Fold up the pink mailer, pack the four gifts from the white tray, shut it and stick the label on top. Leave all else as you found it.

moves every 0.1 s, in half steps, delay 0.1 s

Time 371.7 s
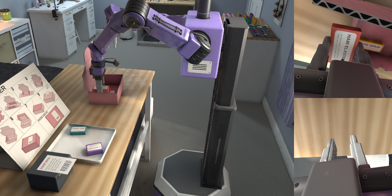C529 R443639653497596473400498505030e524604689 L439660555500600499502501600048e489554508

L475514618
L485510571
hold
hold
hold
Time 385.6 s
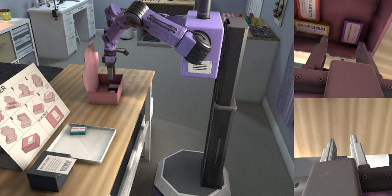C529 R444639654497596473400498505030e524604689 L448660593499600500506500600057e488560535

L459498323499492497500e495476377
L459502322e498486376
L459504322500494500500e505492380
L459506322500494500500e510498385
L459506323498494499500e514506389
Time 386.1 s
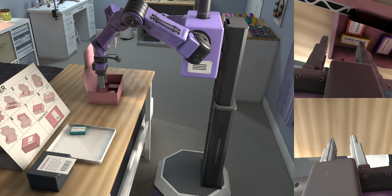C529 R443639653497596473400498505030e524604689 L441659561500600500502500600057e488554512

L457506322498492499500e516512393
L451504324e517520400
L446502326499494502500e516526407
L440504329500494500500e512536418
L436506332498494499500e507544431
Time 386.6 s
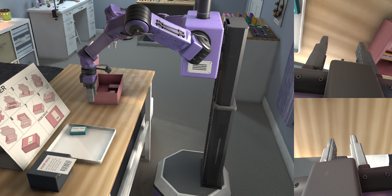C529 R443639653497596473400498505030e524604689 L432660528500600501498499600057e491557492

L434530340498492499500e496560448
L438554353e486574463
L455558390499494502500
L472542433
L487520470
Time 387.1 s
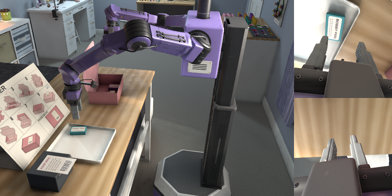C529 R443639653497596473400498505030e524604690 L421666498501600500494500600057e491568482

hold
hold
hold
L500500500
hold
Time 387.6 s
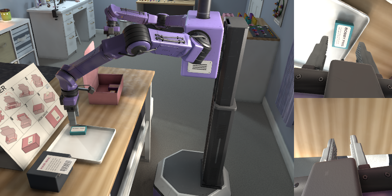C529 R443639654497596473400498505030e524604689 L419668495500600500493500600057e490570481

L498508499500500504500
L493532496499502515500
L489556494498502521500
L492570494499502520500
L495570497
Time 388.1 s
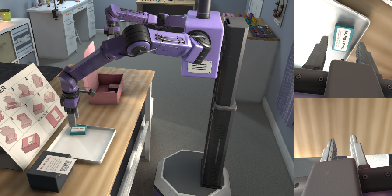C529 R443639654497596473400498505030e524604689 L418671494495600500493500600057e490571481

L498564499
L500554500
L500536500
hold
hold
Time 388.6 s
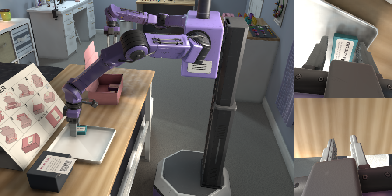C529 R443639653497596473400498505030e524604689 L418683494490599499494500600057e488576482

hold
hold
L500500500500500500496
hold
hold
L500498500500500500496
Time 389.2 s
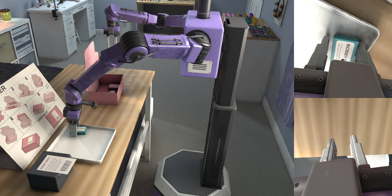C529 R443639653497596473400498505030e524604689 L418684494490599499494500600054e488577482

hold
L500498500500500500496
hold
L502500501500500500496
hold
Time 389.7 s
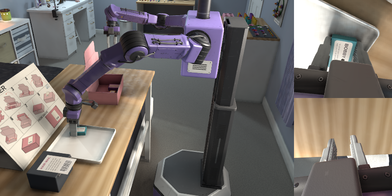C529 R443639653497596473400498505030e524604689 L418684494490599499494500600046e488577482

hold
L500500500500500500496
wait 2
L500446500500500500505e516468488
L503394504e529440479
L515356522500502500500e545410476
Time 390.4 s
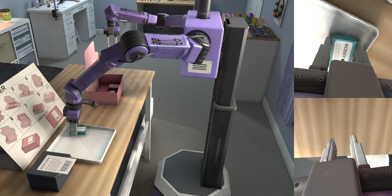C529 R443639653497596473400498505030e524604689 L418681494489599499494500600044e488576482

L537356549498504499500e549402485
L563392586498506499500
L584436618498506499500
L599472637499506497500
L605492647501506498500e512436558
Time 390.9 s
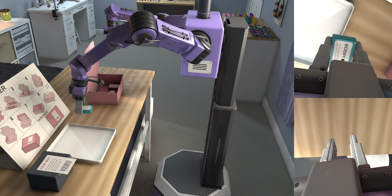C529 R443639653497596473400498505030e524604689 L426660507489599499497500600044e496559480

L601498654501508498500e502446572
L589500659e495458586
L558500667501508498500e479474602
L525500674501506498500e468496615
L496502682501508498500e460516621
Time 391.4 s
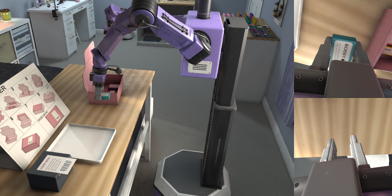C529 R444639653497596473400498505030e524604689 L442659536489599499501501600044e496548494

L479502684e459534623
L471502686502508501500e463546623
L467502684502506501500e469556626
L467508684502506501500e474570629
L469514676e480578626
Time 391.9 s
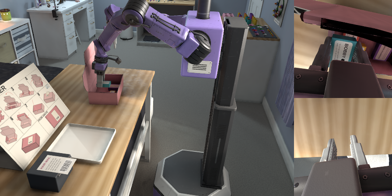C529 R443639653497596473400498505030e524604689 L437660570490599500505501600044e488554517

L477514633
L486508581
hold
hold
hold
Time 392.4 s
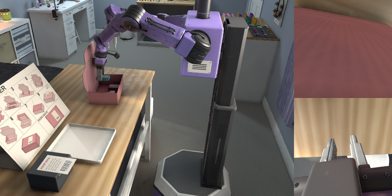C529 R443639654497596473400498505030e524604689 L433661590490599500506501600044e486564534

L500500500
L500508500
L500540500
L499580497
L499612497
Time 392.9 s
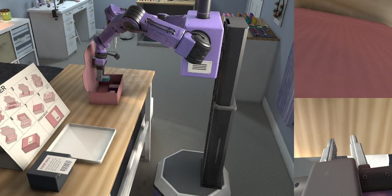C529 R443639654497596473400498505030e524604689 L433664590490599500506500600044e486565535

L500624500502498501500
L500604500
L502572501
L501538498
L501516498
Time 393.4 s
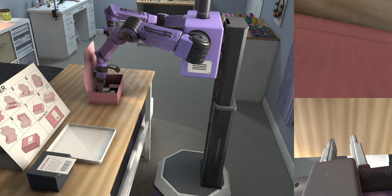C529 R443639654497596473400498505030e524604689 L433683590490599501505500600044e483577539

hold
hold
hold
L500502500500502500510
L500502500500502500508
hold
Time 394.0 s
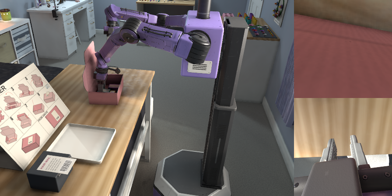C529 R443639654497596473400498505030e524604689 L433684590490599501506500600054e483579539

L500500500500500500500
L500486500e498494490
L502464501
L500440500
L500426500
L507420499
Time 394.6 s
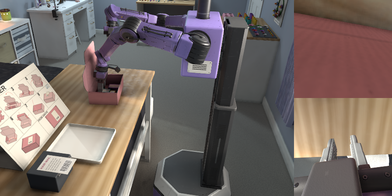C529 R443639653497596473400498505030e524604689 L433681590490599501506500600052e483577538

L519420499
L533420497
L540422497
R495496493 L537422481502514501497e517430455
R484490480 L526426455505540503500
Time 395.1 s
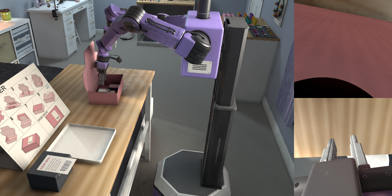C529 R443639654497596473400498505030e524604689 L437666590489599501506500600052e486564535

R474484468499500497500 L513428430509566505500
R466482457 L504430412512584504497
R464480453497500496500 L502430403512592504494
R464478453 L500428402512596507500e513500332
R465478456496500498500 L499428404512596507497e519518333
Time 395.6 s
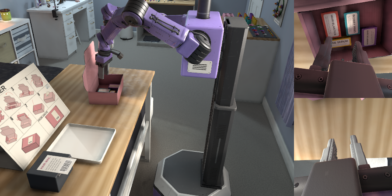C529 R439637648498596473400500505030e519602685 L440652578489599510542495591043e488554514

R465478456496500498500 L495430404512596507500e522534344
R463480455 L483432405512596507497e523544365
R463480455497502496500 L466434407512594507500e519550392
R462480457 L445440416512594507496e507554429
R462480457497502496500 L428446427512594507500e491556466
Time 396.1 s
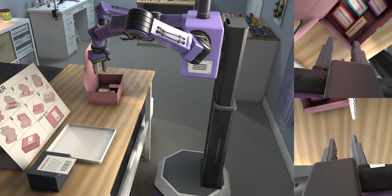C529 R432633640500596471400502505030e512599676 L438639560495597524587493548037e492559486

R462480457 L411454441511584506497e477552501
R462480457497500496500 L401460452509566505500
R470484463 L412470464507544504500
R481488476 L442482478
L472492489501512503500
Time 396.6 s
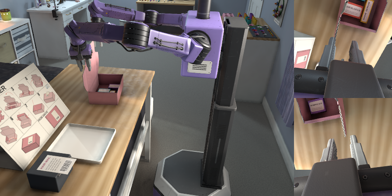C529 R425629632502595469400504506030e505594664 L423630549506595530600494499030e489568485

hold
hold
R500500500
hold
hold
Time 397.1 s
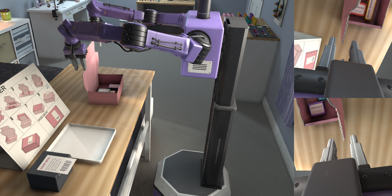C529 R424628630503595469400505506030e504593661 L419629547506595530600495494030e487569487

R501500503 L499500502
R502498505 L499498506 B500500503
R504498509500502500500 L500498509 B500500506
R503500511 L499500511500502500500 B500500510
R505500512 L497500514 B500500513
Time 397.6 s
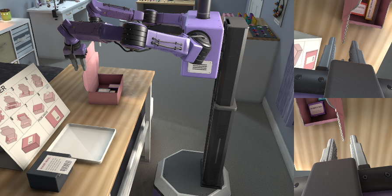C529 R424628630503595469400505505030e503593661 L419629547506595530600495495030e488569487

R507500517500504500500 L497500519500504500500 B500500517
R511500526 L497500528500504500500 B500500519
R513500534500508500500e517514536 L495500536500506500500 B500500521
R518500543500508500500e520518543 L494500545500508500500 B500500522
R518500551500510500500 L492500553500510500500 B500500523
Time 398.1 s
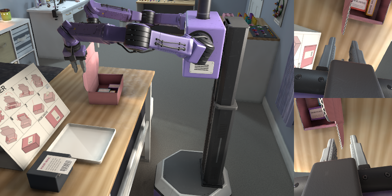C529 R422628624504595469400504502030e500593661 L420629542505595531600495498030e491569486

R520500556500510500500 L491498559500510500500 B500500524
R522500561500510500500 L489500562500512500500 B500500525
R523500562500512500500 L490500565500512500500 B500500525
R524500565500512500500 L489500567502512501500 B500500523
R524500565500512500500 L489500567502512501500 B500500522
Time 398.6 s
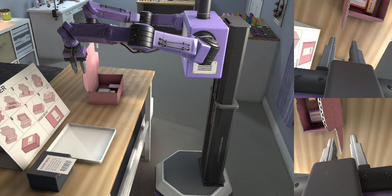C529 R421628622504595469400504500030e496596664 L421629539505595530600495500030e494570487

R523500567500512500500e530510555 L489500567500512500500 B500500521
R522500564500512500500 L488500564500512500500 B500500519
R521498559500510500500 L488498560500510500500 B500500516
R520500556500510500500 L489500558500510500500 B500500513
R518500551498508499500 L492500553500508500500 B500500510
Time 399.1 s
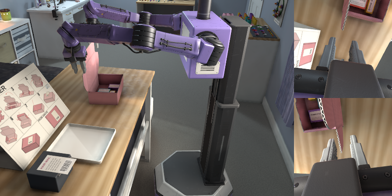C529 R421628623503595469400504501030e495597669 L420629540505595531600495499030e496572493

R516500543498508499500 L492500544499508502500 B500500506
R513500534 L494500537
R510498528501506498500 L496500529500506500500
R508498523 L497500523
R506498514 L499500515
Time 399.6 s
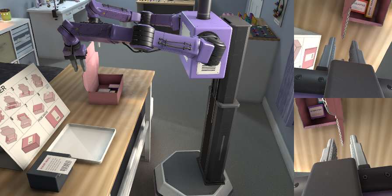C529 R423629628503595469400504504030e498598674 L419629545506595530600495496030e495574500

R504500509500502500500 L499500511
hold
hold
hold
R500500500
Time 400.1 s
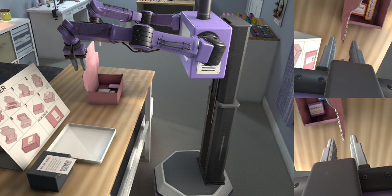C529 R424628630502595469400504506030e499597676 L419629547506595530600495495030e495575502

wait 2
R504526493501500503496 L505526507501500503496
R505552487501500503493 L509550516500500504493
R506570480501500503493 L511570522
R503570481499500502493 L507568520501500503493
R503550486 L503550515
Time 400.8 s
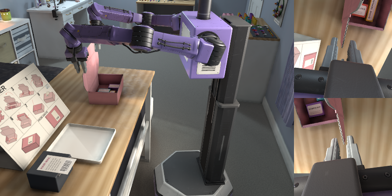C529 R424634629501595469400503506018e500600676 L420634549505595530600496495023e495576501

R501530494 L502528508
hold
R501502498500500500494 L502502501500500500494
hold
R500500500500500500497 L500500500500500500497
